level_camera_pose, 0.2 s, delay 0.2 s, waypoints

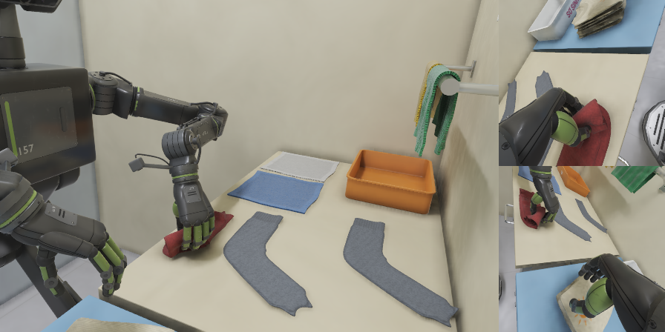R -222 349 430, 1 100 0, 93 -1 37, 48, tips 15 15 124, 21 78 126, 4 78 125, -13 79 121, -27 81 109. L -124 449 714, -9 98 17, -50 -19 84, 15, tips 15 -29 124, 21 -59 125, 4 -60 125, -13 -57 122, -28 -58 109. Base. Camera 1293, 2 34 94, 100 -5 0
R444587358501600500593499537048t500500500i500500500m500500500r500500500l500500500 L469612428491598517450481584015t500500500i500500500m500500500r500500500l500500500 B500500500

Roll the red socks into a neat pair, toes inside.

R444587358501600500593499537049i500501500 L469612428491598516450481584000t501489498i499509498m500504499r500505500l500504500 B500501500
